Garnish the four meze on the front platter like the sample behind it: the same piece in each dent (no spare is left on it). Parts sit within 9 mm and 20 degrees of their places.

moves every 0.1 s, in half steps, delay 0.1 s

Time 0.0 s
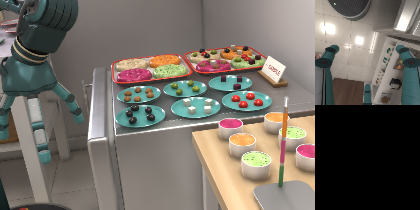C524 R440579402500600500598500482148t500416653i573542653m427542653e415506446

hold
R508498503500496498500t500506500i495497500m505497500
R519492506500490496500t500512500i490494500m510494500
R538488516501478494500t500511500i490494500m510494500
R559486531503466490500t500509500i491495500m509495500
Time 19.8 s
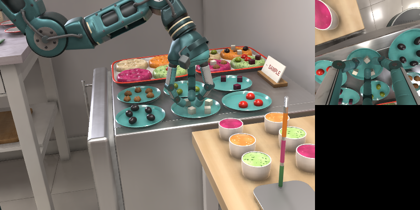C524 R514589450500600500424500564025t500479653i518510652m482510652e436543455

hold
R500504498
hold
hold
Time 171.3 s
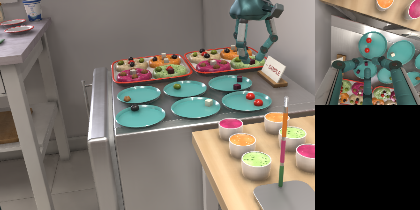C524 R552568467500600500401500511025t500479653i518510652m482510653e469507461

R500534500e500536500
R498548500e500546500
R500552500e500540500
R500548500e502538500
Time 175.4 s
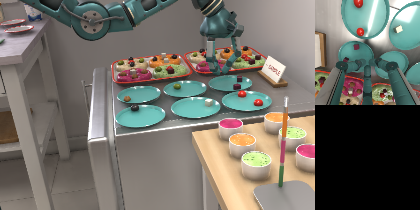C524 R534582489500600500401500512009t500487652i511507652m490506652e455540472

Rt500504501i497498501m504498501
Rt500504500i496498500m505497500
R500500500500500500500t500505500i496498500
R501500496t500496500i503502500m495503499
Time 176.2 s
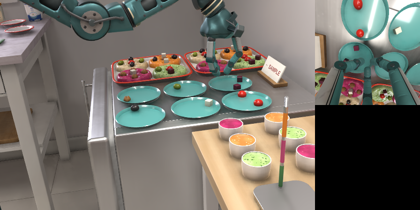C524 R538582483501600500401501513022t500480652i517510652m483510652e458539468

R554500413501504496500
R557502409501506496500
R553502415
R545504427499504496500
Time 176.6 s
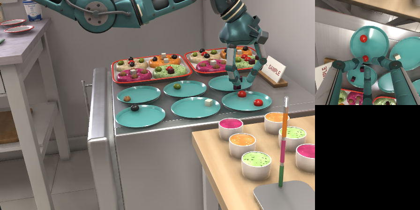C524 R549583464503600501401503516025t500479653i518510652m482510652e465530459

R531510447
R519512467501502496500
R509506485
hold
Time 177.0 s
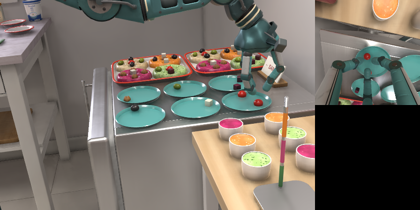C524 R554584456505600501402505518025t500479653i518510652m482510652e468526455

hold
hold
R502520502
R501538504
R500538502
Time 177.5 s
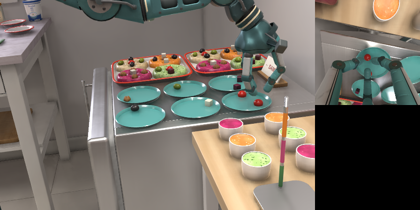C524 R554587456505600501402505518025t500479653i518510652m482510652e469524456

R500526502
R494512501
R485504503
R479502502
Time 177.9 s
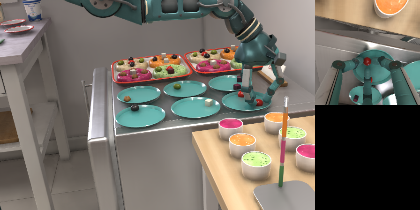C524 R554592457505600501402505518025t500479653i518510652m482510652e467527456

R481500502
R496502501499500504500
R506504501498500508500
R508504500498500508500
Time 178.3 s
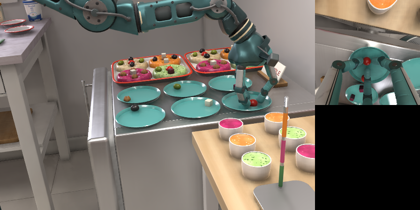C524 R551592457504600500402504518025t500479653i518510652m482510652e467527456

R504504499499500506500
R500502498
hold
hold
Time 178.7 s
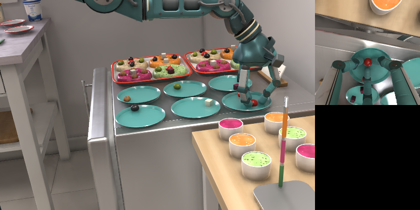C524 R552593457500600499402500518025t500479653i518510652m482510652e470522456

hold
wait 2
Rt500505500i496498500m504498500
hold
Rt500505500i496498500m504498500
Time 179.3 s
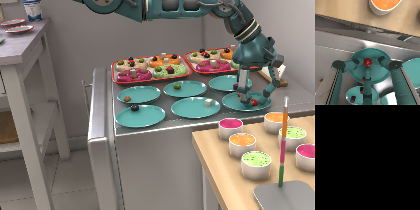C524 R552593457500600500402500518021t500482653i517510652m483510652e470522456

Rt500501500i500500499m504498500
Ri500500499m504498500
Rt500500499m504498500
Rt500502499i498499499m501499499
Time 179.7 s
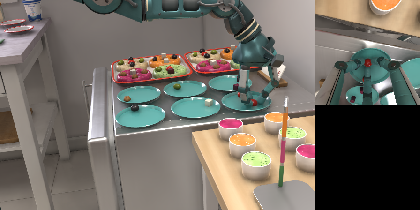C524 R552593457500600500402500518017t500483653i517510652m488507653e470522456

Rt500505498i495497498m503498498
R500498500
R500490500
R500486500
hold
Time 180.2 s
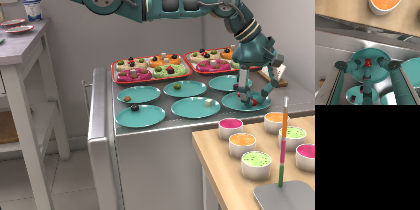C524 R552592457500600500402500518015t500484652i516509652m488507652e469523456

hold
R500500500
hold
R500494500
R500484500
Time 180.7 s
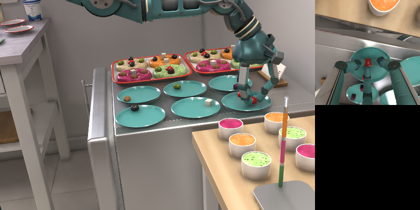C524 R552591457500600500402500518015t500484652i516509652m488507652e469524456

R496474507502500500500
R488468518502502500500
R475470536500506500500
R461476555500510500500
